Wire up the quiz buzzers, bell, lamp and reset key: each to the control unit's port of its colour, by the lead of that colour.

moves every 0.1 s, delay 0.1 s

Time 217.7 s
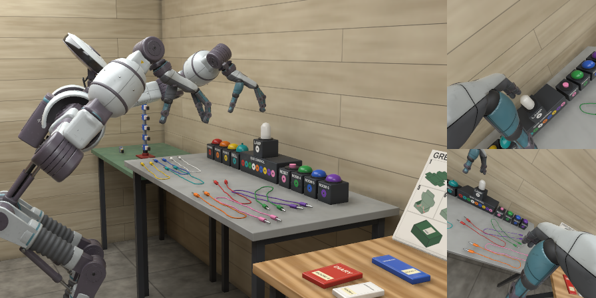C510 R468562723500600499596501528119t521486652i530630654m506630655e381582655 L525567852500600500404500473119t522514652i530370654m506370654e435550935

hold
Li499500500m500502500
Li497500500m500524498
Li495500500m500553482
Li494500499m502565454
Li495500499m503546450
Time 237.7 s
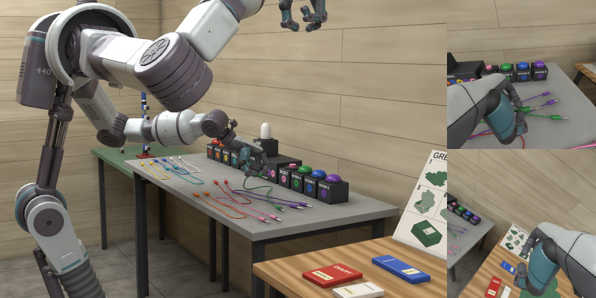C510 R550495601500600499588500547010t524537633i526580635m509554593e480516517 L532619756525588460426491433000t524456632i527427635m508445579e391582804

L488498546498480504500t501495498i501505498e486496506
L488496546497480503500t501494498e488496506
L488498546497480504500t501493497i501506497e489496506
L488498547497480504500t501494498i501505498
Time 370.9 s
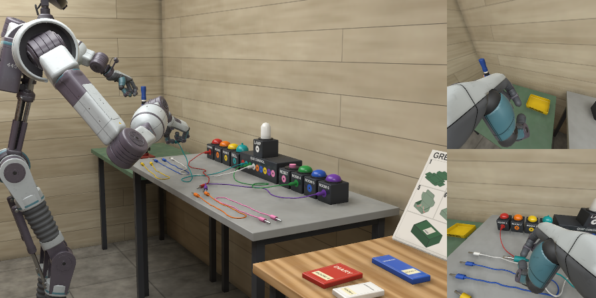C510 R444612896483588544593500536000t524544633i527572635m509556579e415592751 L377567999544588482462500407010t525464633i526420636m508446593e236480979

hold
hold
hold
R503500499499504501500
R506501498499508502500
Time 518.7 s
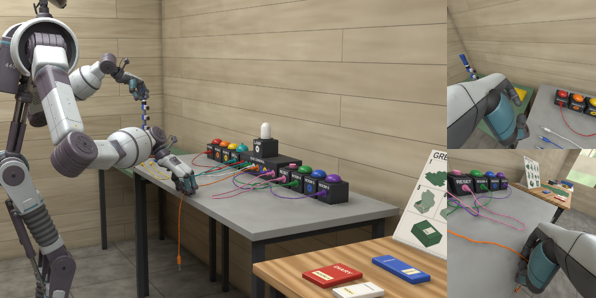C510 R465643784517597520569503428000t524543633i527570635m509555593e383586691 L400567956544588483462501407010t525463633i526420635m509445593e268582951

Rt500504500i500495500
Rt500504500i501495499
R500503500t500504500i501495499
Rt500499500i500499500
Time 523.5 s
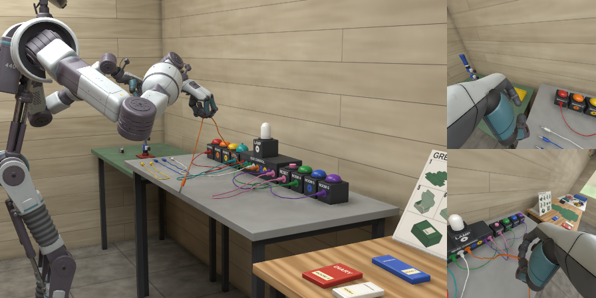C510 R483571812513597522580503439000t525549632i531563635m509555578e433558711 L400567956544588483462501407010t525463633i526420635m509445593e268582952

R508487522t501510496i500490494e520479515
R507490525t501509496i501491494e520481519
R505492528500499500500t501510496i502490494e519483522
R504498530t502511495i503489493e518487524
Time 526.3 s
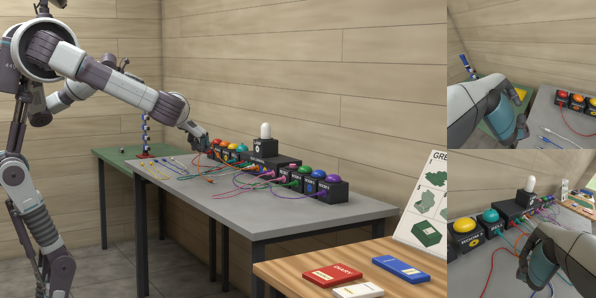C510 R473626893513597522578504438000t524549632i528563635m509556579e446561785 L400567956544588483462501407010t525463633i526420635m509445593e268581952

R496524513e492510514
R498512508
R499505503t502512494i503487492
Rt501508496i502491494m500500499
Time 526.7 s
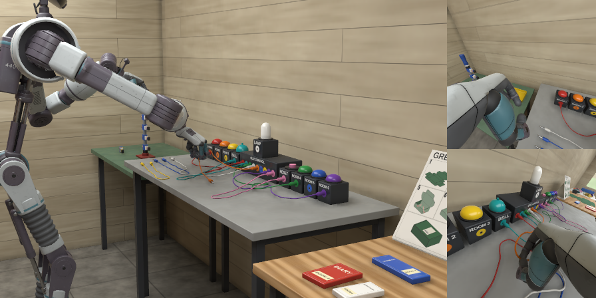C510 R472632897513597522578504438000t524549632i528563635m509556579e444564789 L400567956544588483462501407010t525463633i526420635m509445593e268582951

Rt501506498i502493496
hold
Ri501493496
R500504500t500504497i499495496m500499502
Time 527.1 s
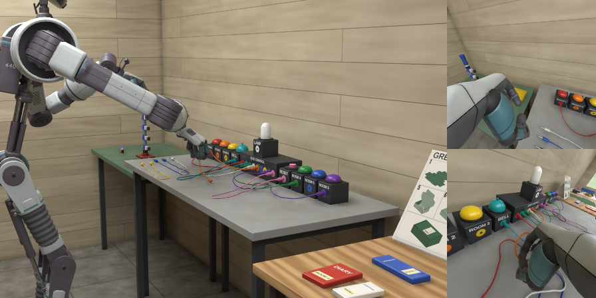C510 R472632897513596523578504438000t525549633i530563635m509556578e444564789 L400567956544588483462501407010t525463633i526420635m509445593e268582951

R500510500t500496500i499504498m500499506
R499512499t499500500i499504500m500499508
Rt500496501i499508501m500499511
Rt500493501i498510501m500499509
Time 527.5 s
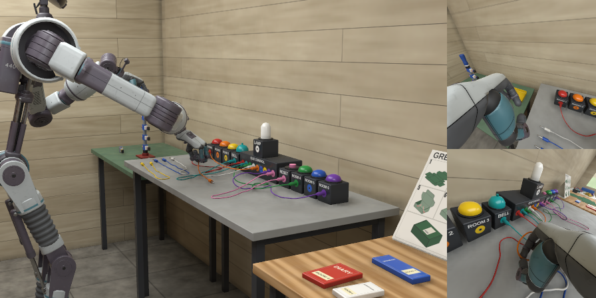C510 R472636896513597522578504438000t523546633i528569635m509554587e443566789 L400567956544588483462501407010t525463633i526420635m509445593e268582951

R501499501t501488501i498514500
Rt500489500i498511499
Rt500490500i499509500
Rt500490500i499509500
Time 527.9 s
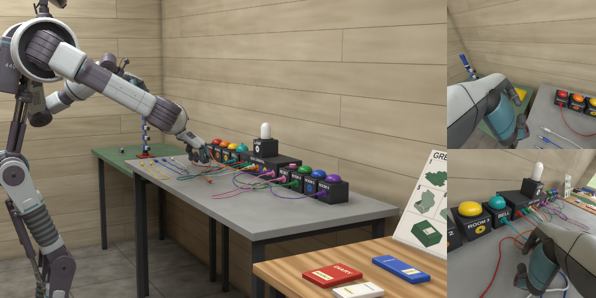C510 R472636896513597522578504438015t524533633i526584635m509554592e443566789 L400567956544588483462501407010t525463633i526420635m509445593e268582951

Rt500490502i499510502
Rt498490508i498510507
Rt497492508i498507507
hold
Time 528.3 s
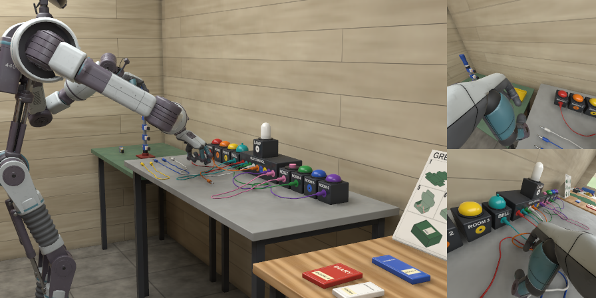C510 R472636896513596523578504438034t522521640i523596642m509554592e443566789 L400567956544588483462501407010t525463633i526420635m509445593e268582951

Rt498498502
R502496498
R506489494t501500500
R509483491t502500500
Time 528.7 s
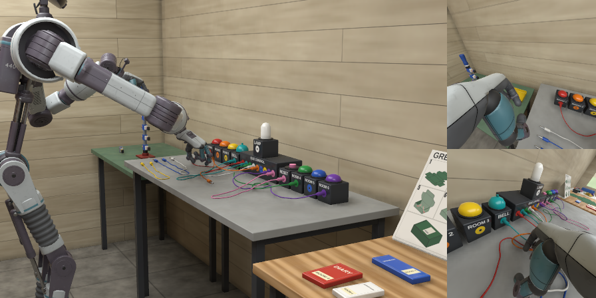C510 R473635896514596523578504438037t520519642i523597643m509554592e443566789 L400567956544588483462501407010t525463633i526420635m509445593e268582951

R508481489501500499500e509489487
R503477486503499498500
R498470482505498496500
R494463479507497494500
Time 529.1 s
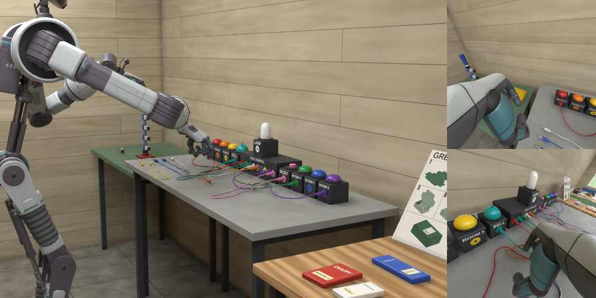C510 R475624890516595527579504439037t522519642i523597643m509554592e447561779 L400567956544588483462500407010t525463633i526420635m509445593e268582951

R490460477509496493500e508488459
R489464479509496494500e507487461
R492471483508496495500
R495484490505498497500
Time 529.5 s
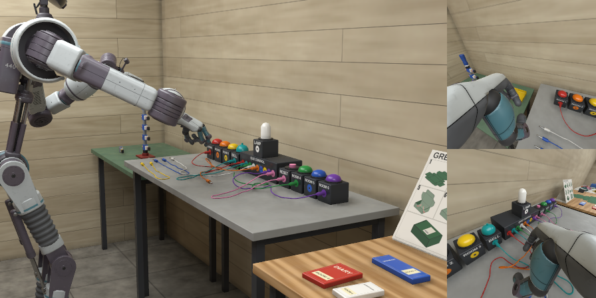C510 R471609882523589539583503444037t522519642i523597643m509554592e450556764 L400567956544588483462501407010t525463633i526420635m509445593e268582951

R498493496
R499499500500500500500
R500500501
hold
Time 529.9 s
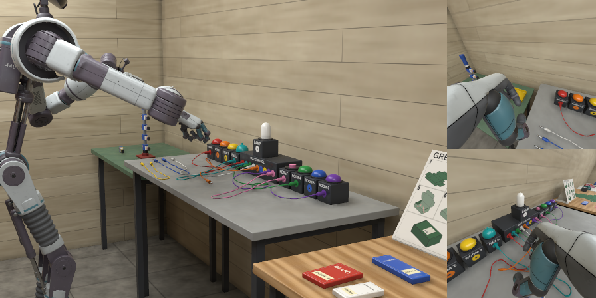C510 R471607881524588541583503445037t522519642i523597643m509554592e450556762 L400567956544588483462501407010t525463633i526420635m509445593e268582952

R502498494500499500500t501503494i501496494 L503502495500501500500
R504495484t502507491i502493492 L510506487500504500500
R509491470500498500500t502509493i502491494e502488467 L518511476500507500500
R513488459500496500500t501510496i501491498e501482453 L525515467500509500500
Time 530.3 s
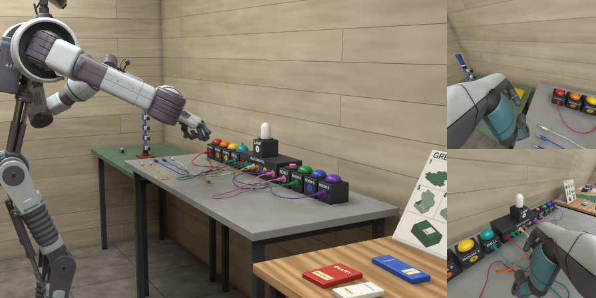C510 R472605875523588541584503446026t524525634i525590635m509554592e450554755 L404570951543588480458500409010t525463633i526420635m509445593e271583951

R515485451500496500500t500508499e498479444 L529518461500510500500
R515484449500496500500i501495500e494478442 L531519459500511500500
R515483449500496500500t500501500i500495500e491477442 L530519459500511500500
R514484449500495500500e488476442 L530519460500511500500
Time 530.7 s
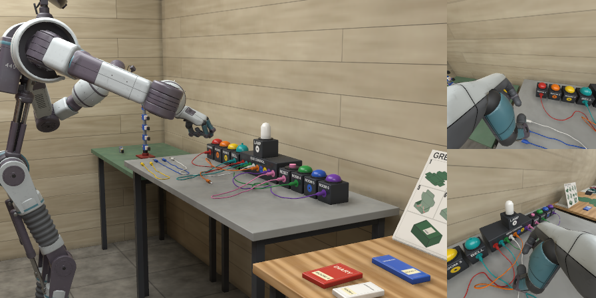C510 R478599857521588542587503450015t524533633i526583635m509554592e449548738 L415576936539589475446500416010t525463633i526420635m509445593e279588948

R514484449500495500500t500501500i500498500e484475443 L530520460499511500500
R515483449500496499500t500503500e481474444 L531519460499511499500
R516483449500496499500t500501500e478473446 L531518460500511499500
R515486449499496500500t501503499i501496499m500500499e475473448 L530521459500511500500
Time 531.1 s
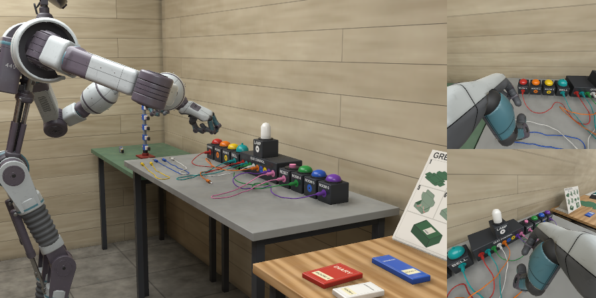C510 R484592836520588543590502456012t524535633i526580635m509554592e443537714 L427584920535588469433500425010t525463633i526420635m509445593e291593943

R515484449500495500500t500501500i500500501m500500501e472472450 L531519459500511500500
R515482449500495500500t500502499i500499499 L531518460500511499500
R514486448500496500500t500501500i500502500 L530521460499512500500
R515482449500496499500i500501500 L530518460499511499500
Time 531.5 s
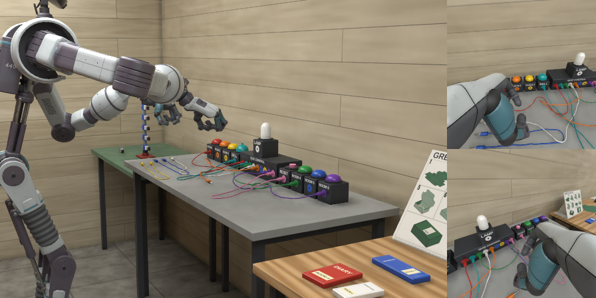C510 R491585812516588544593501463009t524537633i526579635m509554593e429523688 L442594900528588463421500439010t525463633i526420635m509445593e306599936

R515483449500496500500 L530519460500511500500
R515484449500496500500 L530521459500511500500
R515484449500496500500 L531519459500511499500e529503484
R514485449500496500500 L531519459499511499500
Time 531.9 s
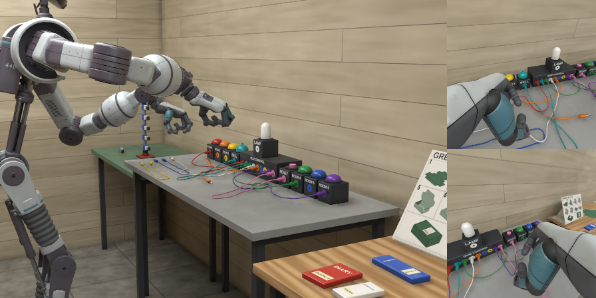C510 R497578791514588544595501468009t524537633i526579635m509554593e414513673 L454602883522589459412500453010t525463633i526420635m509445593e319602928

R515483449500496499500 L531519460499511499500
R514484449500495499500 L531520460500511500500
R514484449500496500500 L531520460500511500500
R514484450500496500500 L531519460500511500500
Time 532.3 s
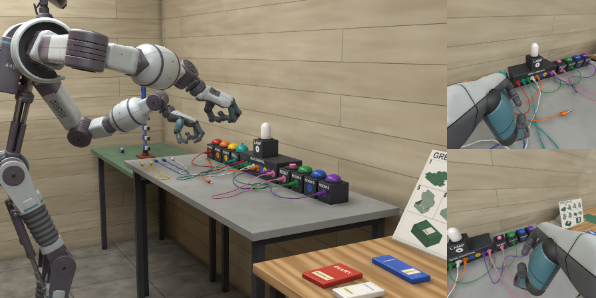C510 R503572770512588545597500474009t524537633i526579635m509554593e400504664 L467610866515589456405500468010t525463633i526420635m509445593e332602921

R513486457500497499500 L531519460499511499500
R510489468500497499500e483493492 L530519461500510499500
R506494481 L526517467500508500500
R503497492 L520512475500506500500
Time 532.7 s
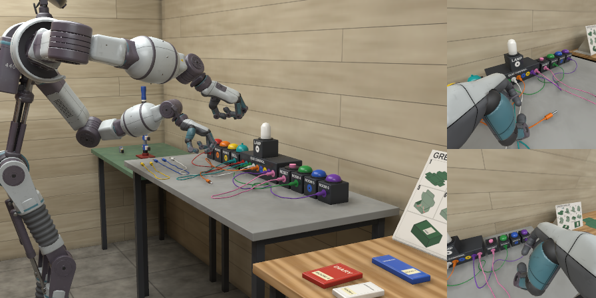C510 R507566756511588546598500478009t524537633i526579635m509554593e392500660 L479617850508589454402500482010t525463633i526420635m509445593e345600912

R500502498 L512509485499504500500e513499494
L504504494
hold
L500497501500500499500
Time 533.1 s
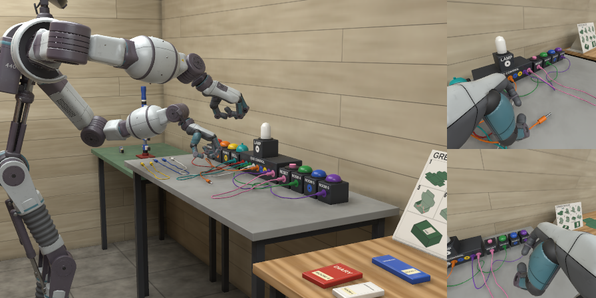C510 R507567756510588546598500478009t524537633i526579635m509554593e392500660 L482620845506588454401499486010t525463633i526420635m509445593e348600910

hold
hold
hold
hold
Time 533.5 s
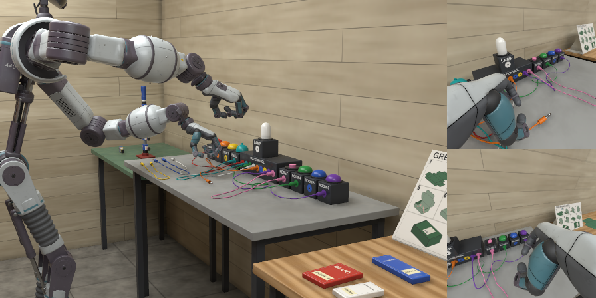C510 R507567756510588546598500478009t524537633i526579635m509554593e392500660 L482619845507588454401500486010t525463633i526420635m509445593e348599910

R501500500
hold
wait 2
L500503494500496500500
L500506487500492501500
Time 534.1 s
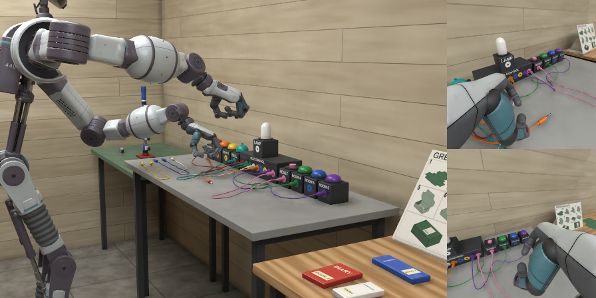C510 R507567756510588546598500478009t524537633i526579635m509554593e392500660 L482619846507588454401500486010t525463633i526420635m509445593e348600909

L500509479500488501500
L500511475500484501500
L500516471499482502500
L500521471499483502500
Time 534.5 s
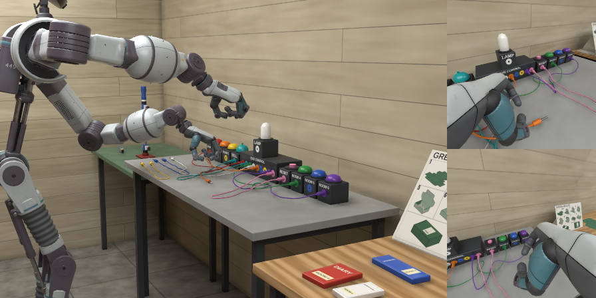C510 R507567756510588545598500478009t524537633i526579635m509554593e392500660 L483622839513588455404498470010t525463633i526420635m509445593e347604901

L500530478500487501500
L500537487501492500500e491510479
L500534496501496500500e492506491
R500500501 L500525499
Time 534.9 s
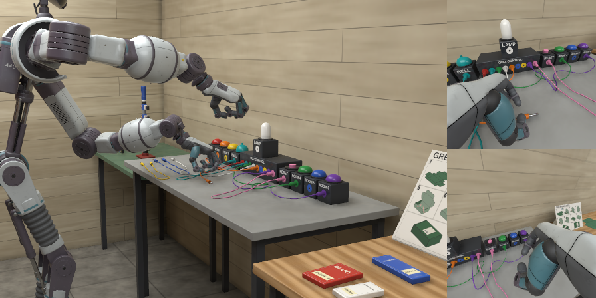C510 R507567756510588545598500478009t524537633i526579635m509554593e392500660 L483636829519588457412496453010t525463633i526420635m509445593e344611886

L500518500
L499515499
L500509500
L500504500
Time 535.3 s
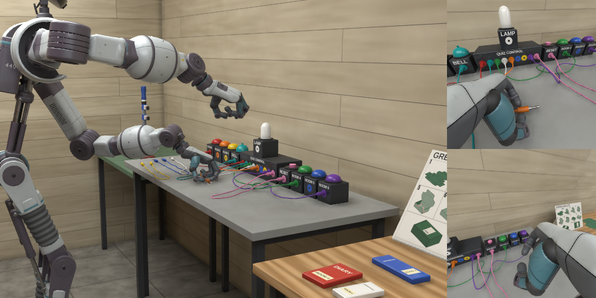C510 R507567756510588546598500478009t524537633i526579635m509554593e392500660 L483643829520588457412496452010t525463633i526420635m509445593e343611885

Lt500501499
Lt500498498i501503499m500500498
Lt500494498i501506498m500501496
Lt500493498i501508498
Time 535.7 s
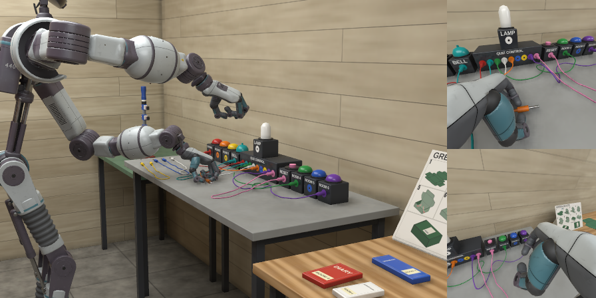C510 R507567756510588545598500478009t524537633i526579635m509554593e392500660 L483643829520588457412497452006t525461632i527423633m509446591e343611885

Lt500494498m500500496
L500500500t500495499i500505499m500500496
L500495500t500495499m500500496
R500500500 L500489500m500500496
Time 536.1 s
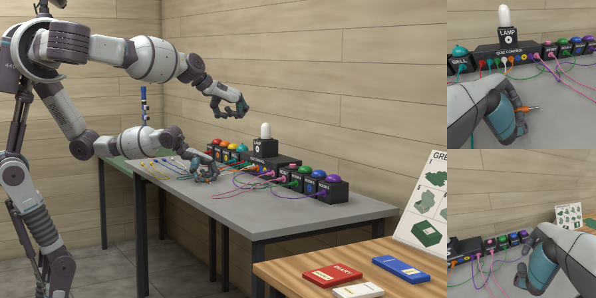C510 R507567756510588546598500478009t524537633i526579635m509554593e392500660 L483643829520588457412496452000t525457631i527428633m509446586e343611885

L500479500500500499500t500498500i500502500m500500496
L500472500t500499500m500500496
L500466500501500499500t500498500i500502500e507495506
L500464500501500499500i500503500m500499498e509494507
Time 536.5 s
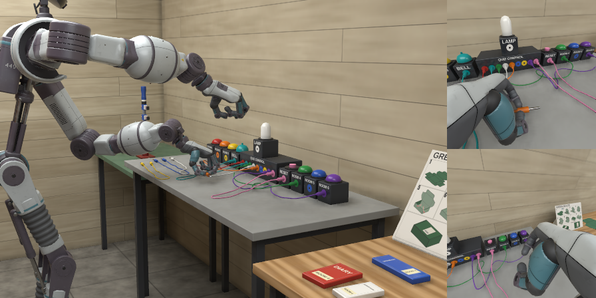C510 R507567756510588546598500478009t524537633i526579635m509554593e392500660 L483632829521588458412498452000t524457632i527428634m509446581e344610886

L500467500501500499500
L500474500501500499500t501497499m500499499
L500485500i501504499m500499499
L500495500
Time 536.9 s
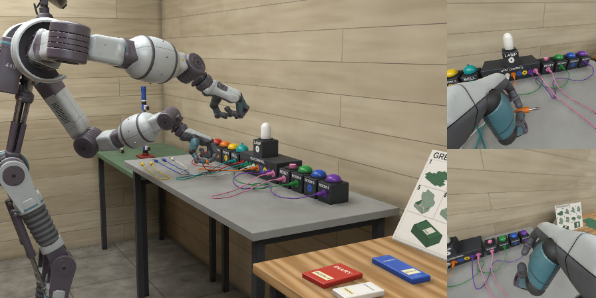C510 R507567756510588546598500478009t524537633i526579635m509554593e392500660 L483621830523588459412500452000t525457632i527428635m509445579e347609887

Lt500496499
hold
L500499501
L499495507500496500500
